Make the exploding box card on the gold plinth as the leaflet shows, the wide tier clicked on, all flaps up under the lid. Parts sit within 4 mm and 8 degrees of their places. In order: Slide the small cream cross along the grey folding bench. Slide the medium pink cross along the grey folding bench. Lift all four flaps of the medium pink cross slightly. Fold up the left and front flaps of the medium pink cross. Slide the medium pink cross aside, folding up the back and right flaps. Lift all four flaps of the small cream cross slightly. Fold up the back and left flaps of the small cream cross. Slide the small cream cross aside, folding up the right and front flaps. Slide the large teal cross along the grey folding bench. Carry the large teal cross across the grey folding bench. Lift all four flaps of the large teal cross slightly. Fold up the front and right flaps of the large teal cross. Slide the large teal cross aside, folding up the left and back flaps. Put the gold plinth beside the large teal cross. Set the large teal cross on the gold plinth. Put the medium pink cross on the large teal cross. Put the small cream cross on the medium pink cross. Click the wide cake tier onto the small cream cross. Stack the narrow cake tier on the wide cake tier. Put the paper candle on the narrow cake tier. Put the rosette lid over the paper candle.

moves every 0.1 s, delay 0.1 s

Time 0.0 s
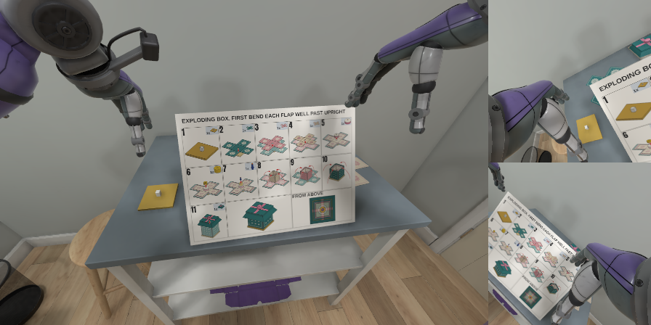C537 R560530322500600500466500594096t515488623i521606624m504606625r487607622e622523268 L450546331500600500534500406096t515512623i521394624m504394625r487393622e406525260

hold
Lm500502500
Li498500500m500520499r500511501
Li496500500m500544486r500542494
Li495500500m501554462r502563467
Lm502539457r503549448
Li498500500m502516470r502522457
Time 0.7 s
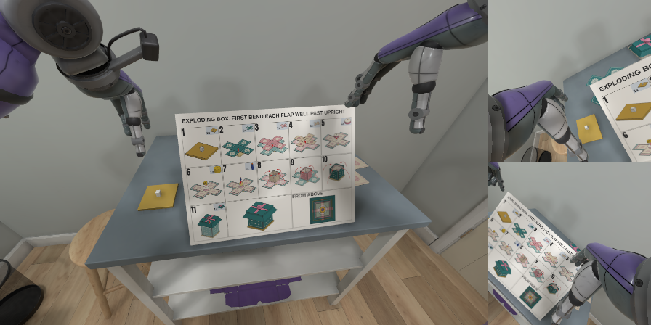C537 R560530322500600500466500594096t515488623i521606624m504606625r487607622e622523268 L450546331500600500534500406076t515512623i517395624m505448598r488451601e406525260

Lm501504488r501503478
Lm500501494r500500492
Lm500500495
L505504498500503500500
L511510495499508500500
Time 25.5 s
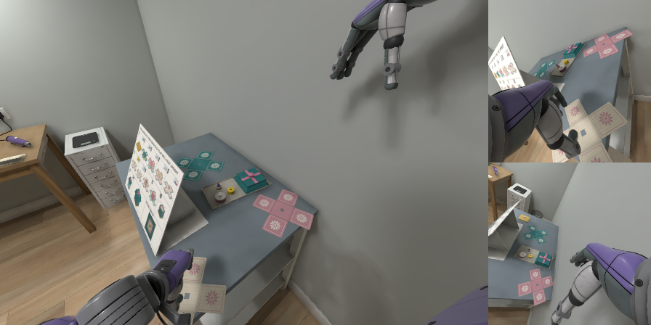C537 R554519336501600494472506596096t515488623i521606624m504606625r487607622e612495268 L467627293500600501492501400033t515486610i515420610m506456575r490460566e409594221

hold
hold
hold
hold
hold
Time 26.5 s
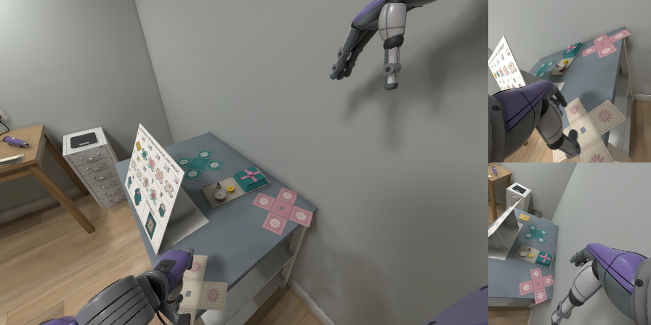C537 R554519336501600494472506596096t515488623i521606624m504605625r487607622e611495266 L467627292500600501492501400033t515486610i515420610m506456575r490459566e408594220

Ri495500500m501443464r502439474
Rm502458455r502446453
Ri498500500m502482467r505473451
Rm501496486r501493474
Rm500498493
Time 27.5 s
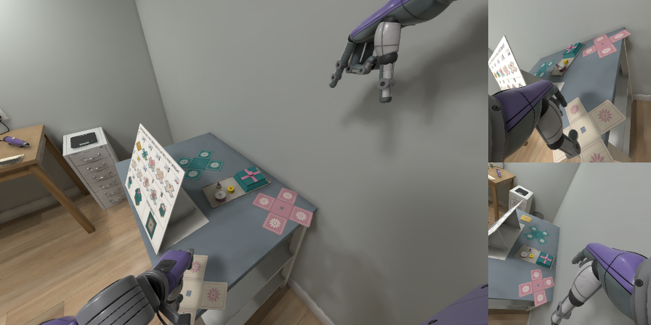C537 R554527337499600497468503595072t515488623i515606624m506543575r490540566e614500267 L467627292500600501492501400033t515486610i515420610m506456575r490460566e408594220

R499554507506491502500
R496554507506491502500
R495555508505490501500
R495554510504490501500e497575512
R494554511503490500500e493564507
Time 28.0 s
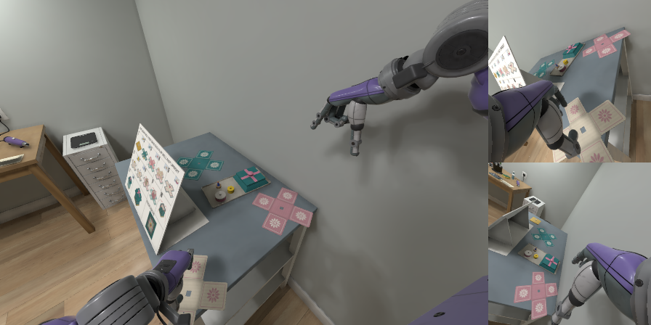C537 R553554341496600507452492588072t515488623i515606624m506543575r490540566e621533273 L467627292500600501492501400033t515486610i515420610m506456575r490459566e408594220

R494555511503491500500e493550499
R493553512503491499500e494534497
R493554513502490499500e494527497
R492551514502490499500e492523501
R492552515501490499500e490524503
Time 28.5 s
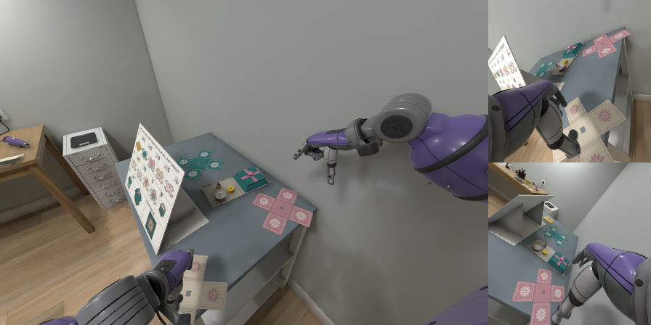C537 R549581347495599510438489578072t515488623i515606624m506543575r490540566e618557273 L467627292500600501492501400033t515486610i515420610m506456575r490459566e408594220

R491552516500490499500e486527507
R490550516500490499500
R489551517500490498500
R490551517499490498500
R490551518498489498500
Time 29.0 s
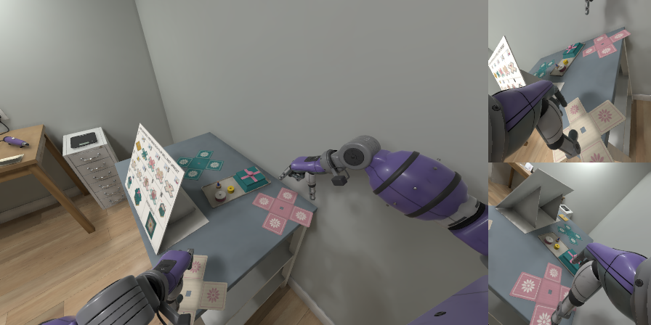C537 R544608355496600509425491565072t515488623i515606624m506543575r490540566e610570277 L467626292500600501492501400033t515486610i515420610m506456575r490460566e408594220

R489550519497489498500
R489549519497489497500
R489549519496489497500
R491541516496491497500
R495521509498495499500
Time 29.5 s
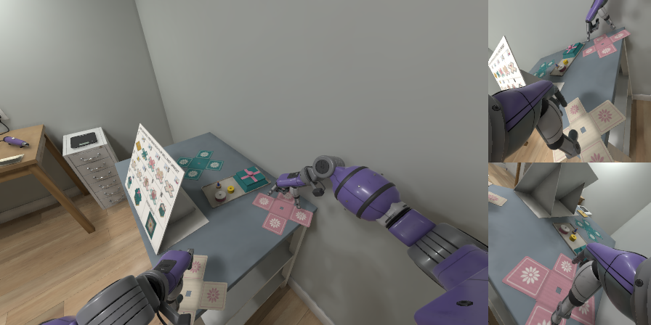C537 R539633365498600501413498549072t515488623i515606624m506543575r490540566e593582286 L467626292500600501493501400033t515486610i515420610m506456575r490460566e408594220

hold
R501499500
hold
hold
hold
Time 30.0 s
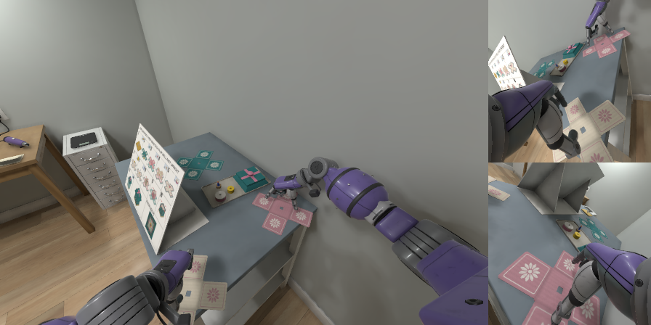C537 R538637366499600500412499547072t515488623i515606624m506543575r490540566e588583289 L467626292500600501492501400033t515486610i515420610m506456575r490459566e408594220

R500499500
hold
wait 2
R500511500
R500521500
R499521499
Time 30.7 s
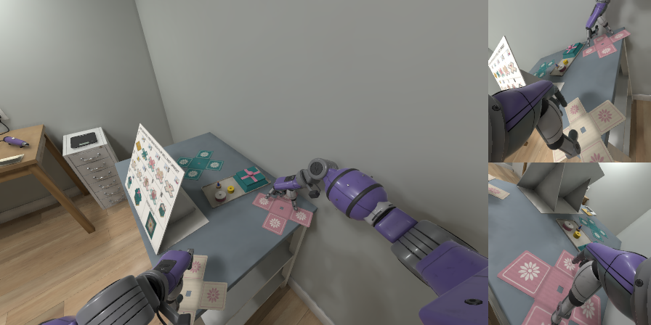C537 R538639366499600500412499547072t515488623i515606624m506543575r490540566e588584289 L467627292500600501492501400033t515486610i515420610m506456575r490459566e408594220

R500513500
R500505500
R499503498
R491503488500497500500
R482503477500493500500
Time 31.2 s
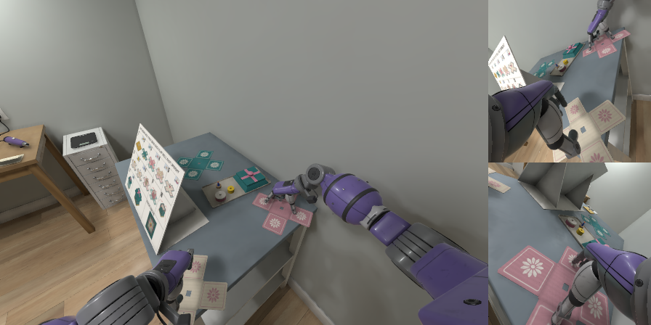C537 R537643366499600500412499547073t514487623i515606624m506543575r490540566e586586289 L467627292500600501492501400033t515486610i515420610m506456575r490460566e408594220

R476502470500491500500t502502501
R475502469500491500500
R476503470499491500500
R475503469499491500500t503503501
R475502469499491501500
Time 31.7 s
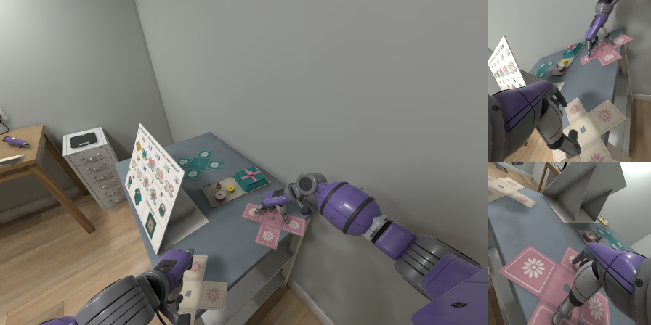C537 R526643352500600501406500533073t514486622i515606624m506543575r490540566e588588284 L467627292500600501492501400033t515486610i515420610m506456575r490459566e408594220

R475502468499491501500
R475502469499491500500
R475502469500491500500t502503501
R475502468500491501500i501499500
R476502469499491501500t502503501
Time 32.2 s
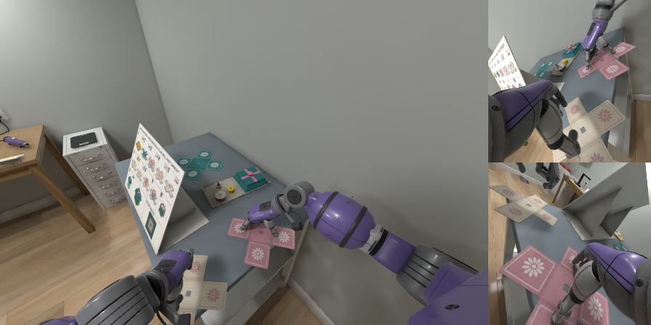C537 R514643337500600501402500518072t515487622i515606624m506543575r490540566e588591281 L467627292500600501492501400033t515486610i515420610m506456575r490459566e408594220

R476502469499491500500
R477502471499492500500
R484502480499494500500t502504501
hold
hold
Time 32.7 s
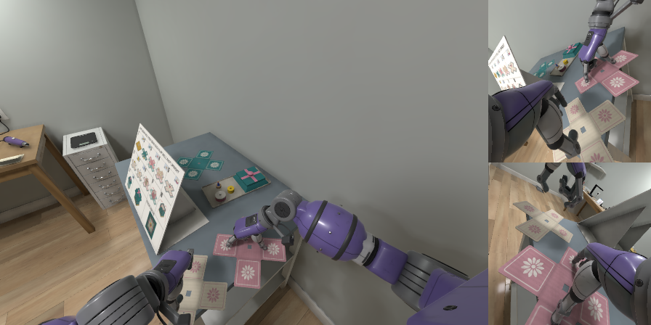C537 R504643325500600500400500506072t516487622i515606623m506543575r490540566e586594280 L467626292500600501492501400033t515486610i515420610m506456575r490459566e408594220

Rt502503501
R500502498t502501500
Rt501498499i501497501
Rt500496498i501496501
Ri501494502
Rt499498499i501494502
R501502499500500500500t498500500i500492502
Rt498502502i500491502
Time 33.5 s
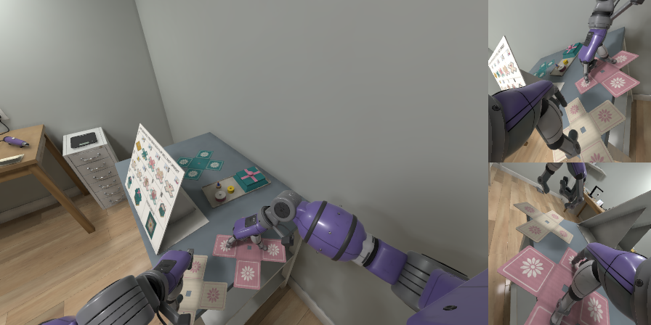C537 R504643324499600500400499506074t516484620i516604624m506543575r490540566e585594280 L467626292500600501492501400033t515486610i515420610m506456575r490459566e408594220

Rt499503503i500491503
Rt500503502i501491502
Rt500504501i501490502
hold
Rt499504502
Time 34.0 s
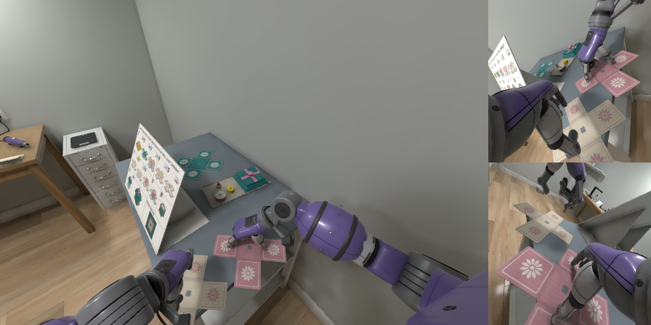C537 R503643325498600501400498506070t515486622i516599625m506543575r490540566e586594279 L467627292500600501492501400033t515486610i515420610m506456575r490459566e408594220

hold
Rt500504502
hold
hold
Ri500493502
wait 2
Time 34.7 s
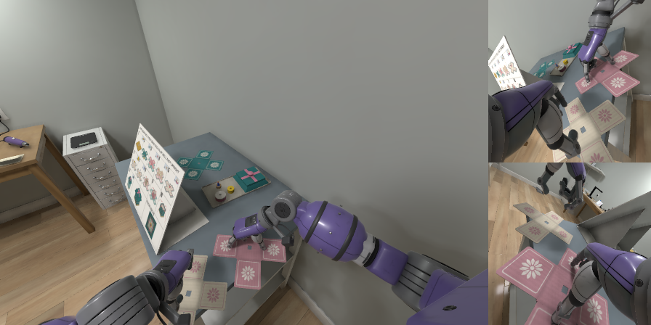C537 R503643325498600501400498506068t515488623i516598626m506543575r490540566e586594280 L467627292500600501492501400033t515486610i515420610m506456575r490459566e408594220

hold
Ri500494501
Ri500495501
hold
Ri500496501
hold
Ri500497500
hold
Rt500502500i500498500
hold
Ri500497501
Ri500496501
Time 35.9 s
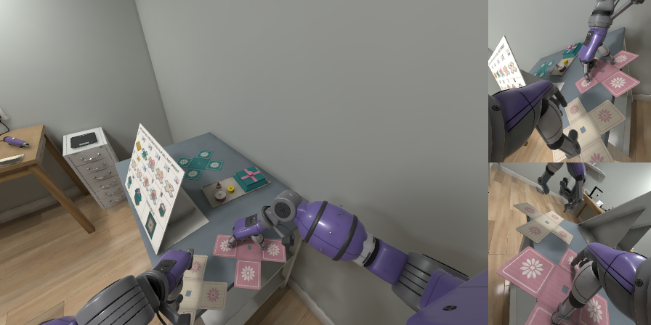C537 R503643324498600500400498506068t515488623i515599625m506543575r490540566e586594280 L467626292500600501492501400033t515486610i515420610m506456575r490459566e408594220

hold
hold
Ri500495501
Rt500503500
hold
Rt500504500
Rt501504501
Ri500494501
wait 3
Ri501493502
Rt501502500
hold
Ri500494501
Rt500501500
Ri500495501
hold
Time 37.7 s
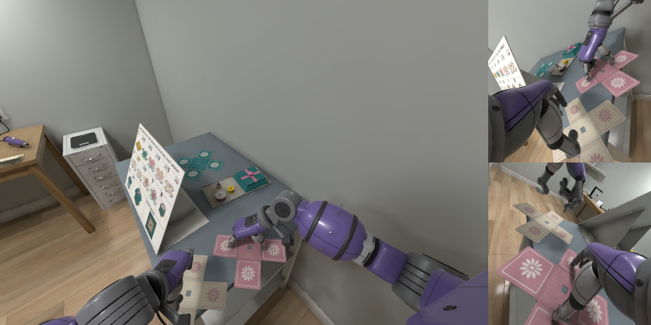C537 R503643325498600501400498506064t516491623i515597626m506543575r490540566e586594280 L467626292500600501492501400033t515486610i515420610m506456575r490460566e408594220

Ri500496501
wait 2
Ri500497500
Ri500498500
hold
R503498499t500504501i500495501
R506487499500502500500t500502501
R510483499500503501500t499503502i500493502
R515489499500505502500t500500501i500504500
R518499499500505503500t500503501i500504499
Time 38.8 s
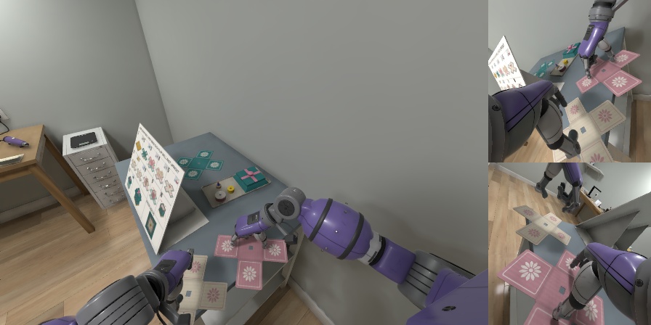C537 R506639324498600501400498508060t515493624i515593627m506543575r490540566e588592279 L467626292500600501492501400033t515486610i515420610m506456575r490459566e408594220

R520503499500506503500t500502500i500504498
R519503499500505502500t500505500
R519503499501505502500
R518502499501505503500t500504500i500498498
R519502499501505503500t500504500i500497498
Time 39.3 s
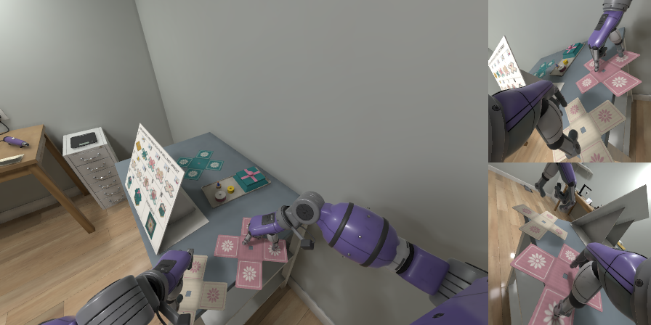C537 R515639324494600502402494517055t515499625i515593627m506543575r490540566e597589273 L467626292500600501492501400033t515486610i515420610m506456575r490459566e408594220

R519503499500505502500t500509501i500498500m500500499r500500499 L510504506499503500500
R519503499500506502500t500501500i500504499r500499500 L527510516496508501500
R518503499500506503500t500501498i500498497r500500501 L541515525495513501500
R519503499501505503500t500501495i500493491r500500501 L547516528494514502500
R519503499501505502500t500505492i500489485 L546516527494514501500
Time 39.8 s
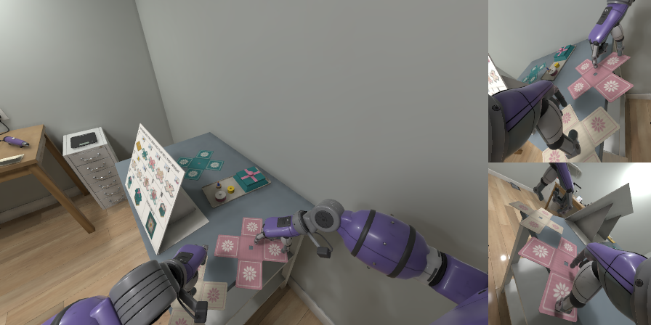C537 R524640323489599503404489527048t515504624i515592625m506543574r490540566e605584267 L476630298499600497483496402033t515486610i515420610m506456575r490459566e415597228

R519502498500505502500i500496492 L547516527494515501500e536499542
R514502499500504502500t500504492i500497493 L536513521496512501500e527496531
Rt500506496i500497500r500500499 L520507512
R501501500t500511498i501490497m501500498r500500497
Rt500502497i499500500m501500500r500500499
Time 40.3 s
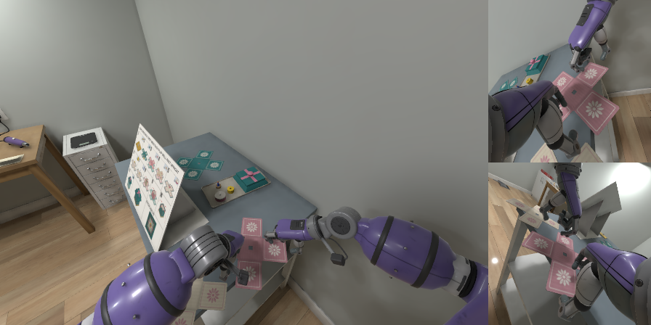C537 R532642323486599505407485533035t516511614i516580612m506543574r490540566e610581262 L495637309495599488463487408033t515486610i515420610m506456575r490459566e429598246

Rt500504499i500496498m500500499r500500499
Rt499496497i499505499m500500501r500500502
R501501500t499500500i500499499r500500501 L500502500
R501508499t500497498i500504500r500500501 L504511502
R501515499 L507521503499500499500
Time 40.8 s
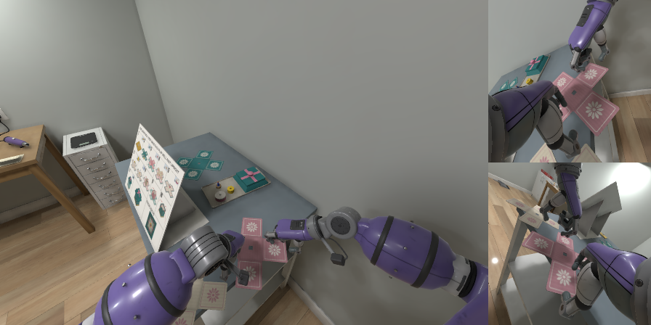C537 R532642323486599505407485533030t515515611i516578610m506543574r490540566e610581262 L495637309495599489463488408033t515486610i515420610m506456575r490459566e430598245

R500513499 L507523503
R497506501t500499499 L503520502
R494500501 L501512500
R492499501
R494500501
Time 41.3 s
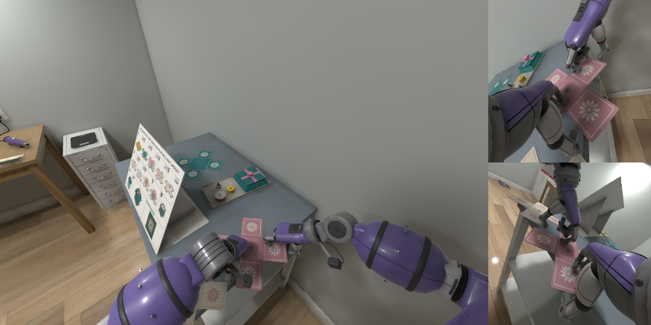C537 R531646323486599505407485533033t515513609i516580610m506543574r490540566e608583262 L497646310496599489463488408033t515486610i515421609m506456575r490459566e433600244

R497500500
R498495500 Li499498502
R498490500 L500503498499500501500
R496486500
R494483500t501502499 Li499498503
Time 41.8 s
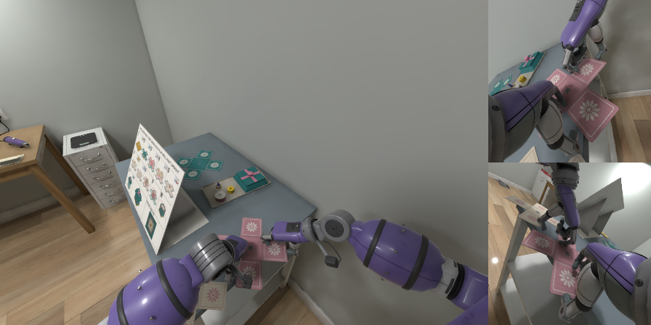C537 R529644323486599505407486533034t514512610i516580610m506543574r490540566e608583263 L497646310496599489463489408033t515486610i515421609m506456575r490459566e433600244

R490480501
R487479502500501501500 Li499497503
R484481502t502503499
R486485501t502503500 Li499496502
R497489500t503503500 Li499495502
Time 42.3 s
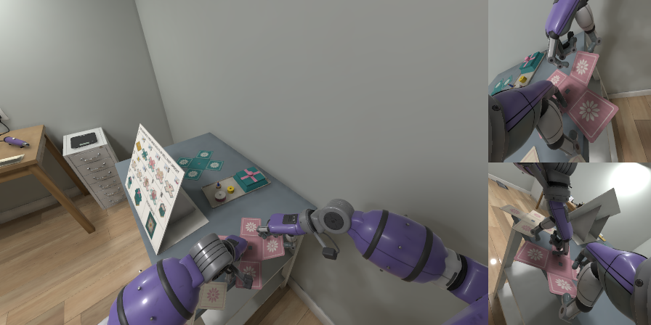C537 R525635324486599505407485534034t514513609i516580610m506543574r490540566e608582265 L497646311496599489464489408033t515486610i515421610m506456575r490459566e433600244

R507493501500501500500
R506496514498507498500t501501500
R497499528496513495500t499499500
R490502536495516493500t499498500 Li499495502
R488504536495517492500
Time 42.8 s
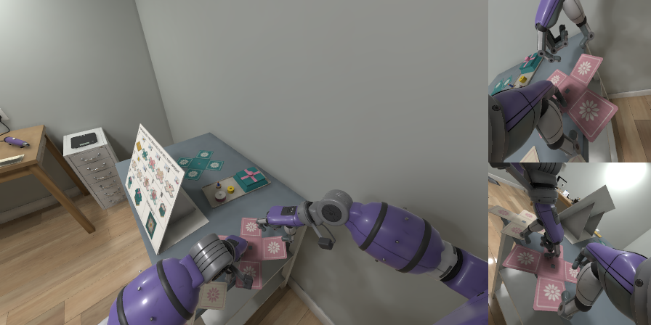C537 R525631329490599503410489542032t516515609i516580610m506543574r490540566e606583269 L497645310496599490463489408033t515486610i515421610m506456575r490459566e433600244

R486508534495517492500
R484513532495517493500 Li499494502
R482519531495517493500
R482522528496516493500
R484525520497513494500 Li499493501
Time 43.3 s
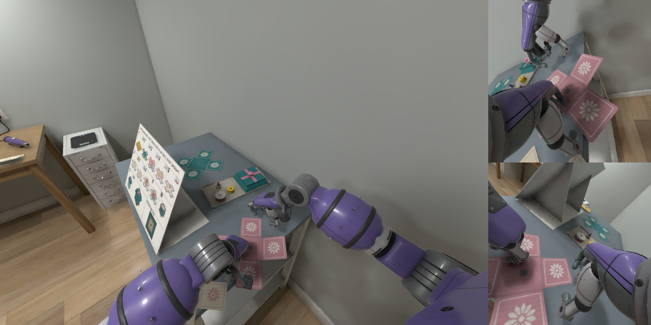C537 R518636345502600494426505567033t516513609i516580610m506543574r490540566e588592280 L497645310496599490463489408033t515486610i515421610m506456575r490459566e433600244

R490525510499508496500
R496517502500503498500
R499508498
R500502494
R500501492
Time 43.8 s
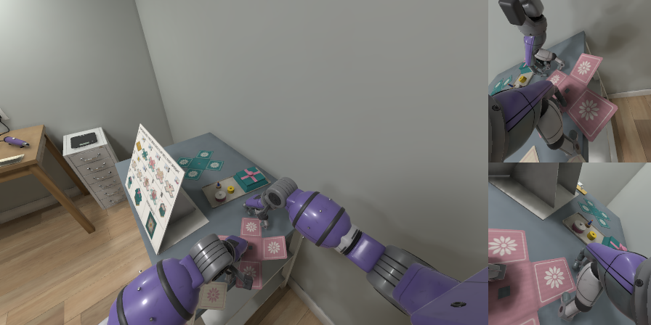C537 R513646350508599491436512576033t516513609i516580610m506543574r490540566e577596283 L497646310496599489463489408033t515486610i515420610m506456575r490459566e433600244

R500500493i499500500
Li499493503
R499496498
R499492498
R499486497
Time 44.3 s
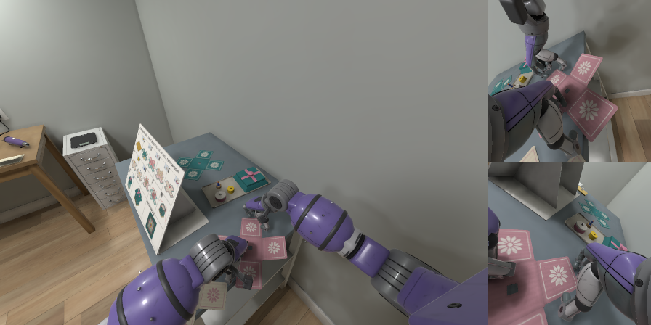C537 R513645348508599491436512576034t516513609i515582610m506543574r490540566e578596282 L497646310496599489463489408033t515486610i515420610m506456575r490459566e433600244

R499483495i500497500
R499480492
R499480489i500496500
R499482486
R499485486i501495499 Li499492503
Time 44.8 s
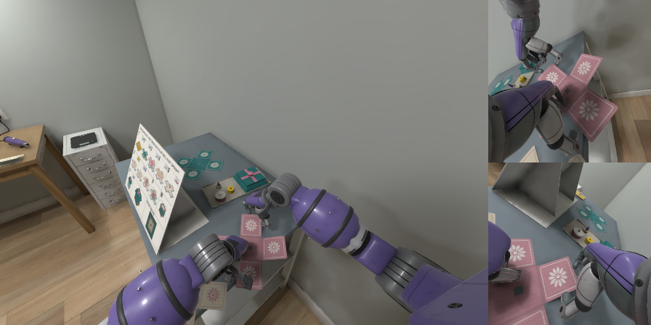C537 R513636345508599491436511576034t516513609i515583611m506543574r490540566e581595282 L497646310496599489463489408033t515486610i515420610m506456575r490459566e433600244

R500490497
R501494508i500495499
R504497509499493500500i500497500
R507499502500485500500i500501500 L500503500i499492502
R510502497500481500500i500503501 L500495499499498501500
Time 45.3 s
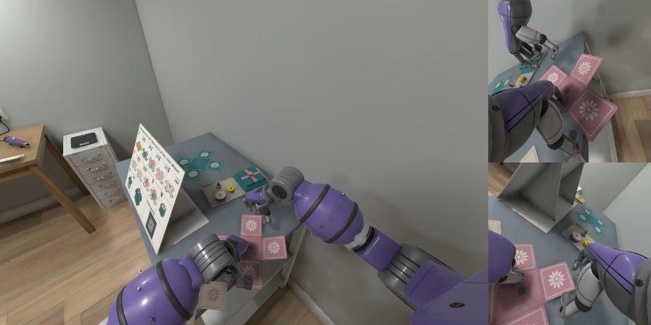C537 R513631344508599491433512574032t516513609i516577610m506543574r490540566e582593284 L497645310496599490463489408033t515486610i515420611m506456575r490459566e433600244

R510503496500481500500 L501487497501496501500
R510502495500481500500 L505486494504491500500i500498500
R509501494500481500500 L507492491506487499500i501506499
R510502494500481500500 L508498489507485499500i501507498
R509503495500481500500 L508500489507485500500e511511486
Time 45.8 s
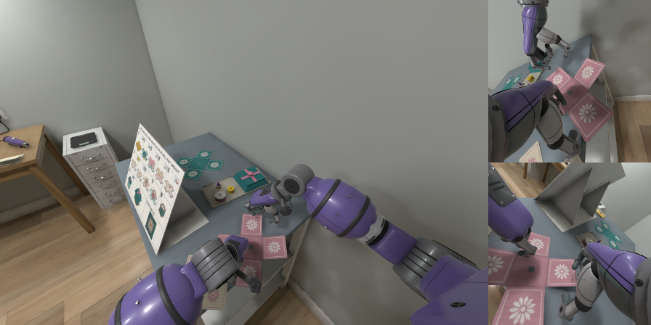C537 R518632342511599495413512547033t516513609i516580611m506543574r490540566e588588284 L499641308498600494474493404036t515486610i515414612m506456575r490459566e434602241

R509502495500482500500 L508501489507486500500
R509502495499481500500 L508501490507485500500
R510502495499481500500 L508501489507485499500
R510502495500481500500 L508501489507486499500
R509503494500481500500 L508502490507486500500
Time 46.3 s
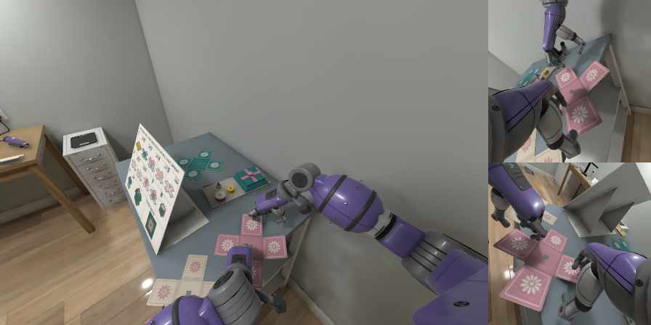C537 R523633340512599498402512516033t516513609i516580611m506543574r490540566e591585285 L503641303499600506500506400034t515486610i515419610m506456575r490459566e441608234

R509502494500481500500 L508502491506487500500
R510502495500481500500 L505501494504491500500
R509502495500483500500
R506502497499489499500
hold
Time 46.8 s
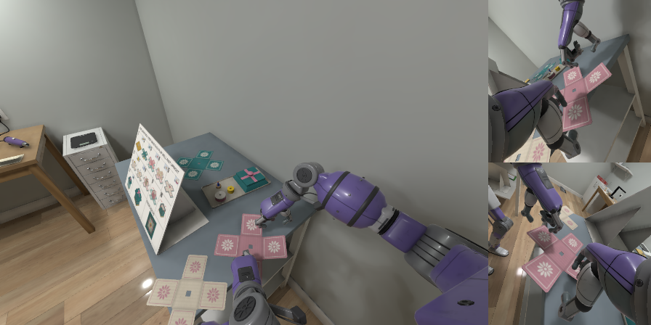C537 R528634337511599503402511483033t516513609i516580611m506543574r490540566e592583287 L505641300498599514518514403034t515486610i515419610m506456575r490459566e448611228

R500500500500499500500
hold
hold
R493515496 L501508502
R487529492499500499500 L501515505501500500500e500500502
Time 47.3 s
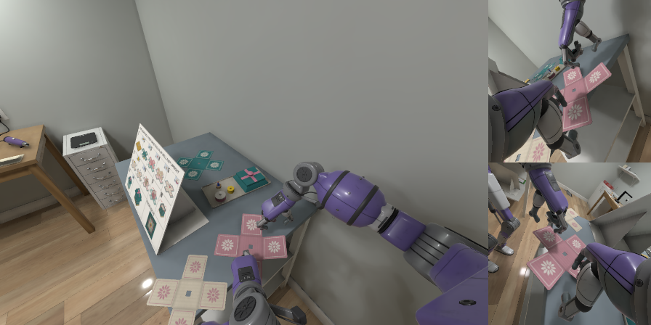C537 R528634337511599503403512479033t516513609i516580611m506543574r490540566e592583287 L506641300498599514518514403034t515486610i515419610m506456575r490459566e448611228

R488533492 L501513506e500499503
R493525496 L500505506e501499504
R497515498 L501500507e502499504
L501500508e502499505
L500500507
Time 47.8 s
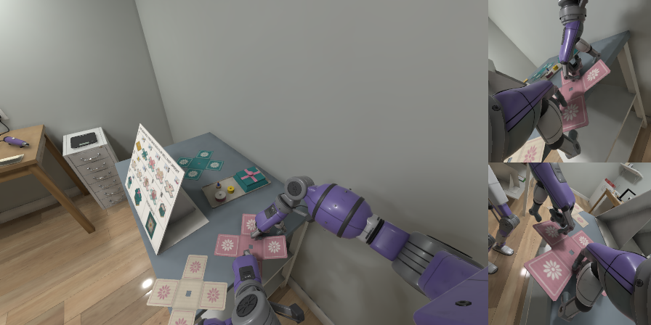C537 R524645334512599502403512479032t516513609i516578609m506543574r490540566e587588286 L506646303497599515518515403034t515486610i515419610m506456575r490459566e448611230

Ri499503502 L500499503
R501504499i499504502 L499495502
L500491502t501499499
Ri499505502 L500486504
L501482507
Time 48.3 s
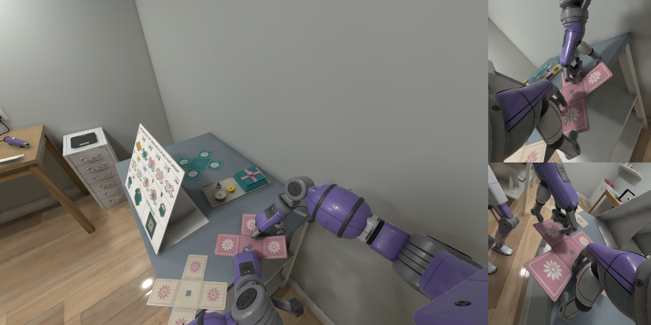C537 R524646334511599502403512479032t516513609i516578609m506543574r490540566e587588286 L506644304498599515518515403035t515487610i515419610m506456575r490459566e449610231

Ri499505503 L501480510500499500500
Ri499506503 L501479513
L501481516t502498499e504494516
Ri499507503 L500485515
L500489504t503498499
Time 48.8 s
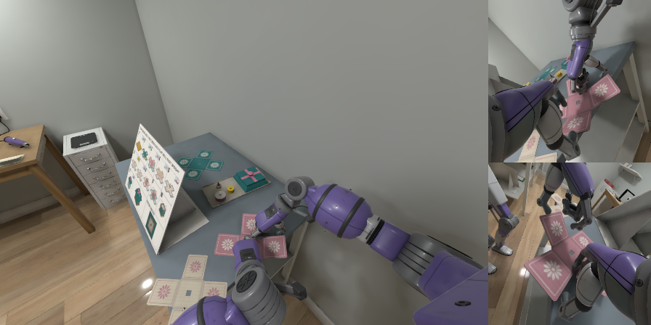C537 R524645335511599502403512479032t516513609i516579610m506543574r490540566e587588286 L507634309498599514518515403035t514488609i515419610m506456575r490459566e451609236

L497493493500499500500t503498500
Ri499508503 L485497496497493499500
L473499508494487497500t499500501
L467502517492484496500t498501501
Ri498508503 L467504519492483496500
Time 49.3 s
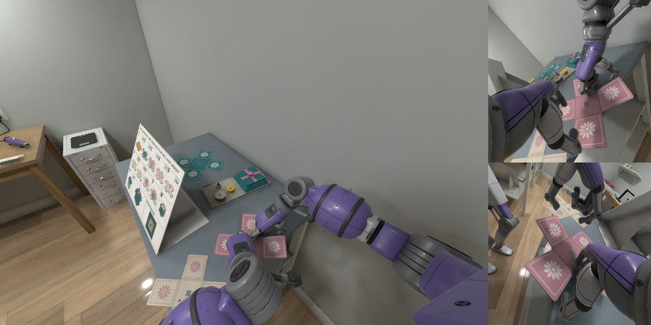C537 R524645334511599502403511479033t516513609i515579610m506543574r490540566e587588286 L501631309499599511527511404033t517486609i515419610m506456575r490459566e450608237

Ri498509503 L469509520492483497500
L471513521492483497500e503495513
L474518523492483497500e504494515
Ri498509503 L475522524492483496500e506493516
Ri498510503 L484525518494488497500e506495511
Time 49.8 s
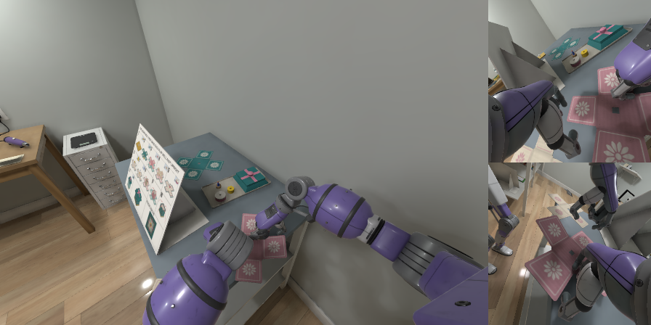C537 R524645334511599502403511479033t516513609i515579610m506543574r490540566e587588286 L486636319504600496555494417034t515486610i515419610m506456575r490459566e452606242

L491525512497492498500e502496508
L498517505e498496506
Ri498510503 L502506502500499500500e496496505
Ri498510503 L506501500e498497505
L508501500e499497505
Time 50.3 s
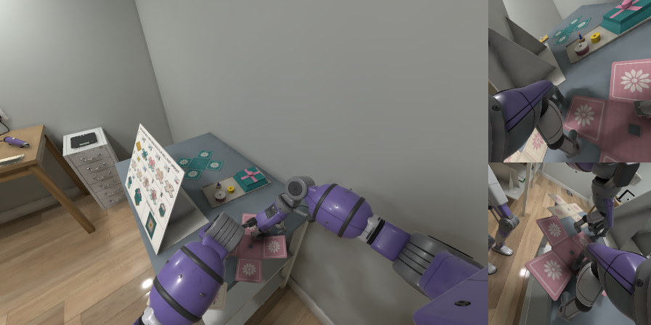C537 R524645334511599502403511479033t516513609i515580610m506543574r490540566e587588286 L482646324508599491565488425034t515486610i515419610m506456575r490459566e452604247

Ri498511503 L507500499e498497505
L504499500e496497504
L502496500i500502500
L502491501
L503486501
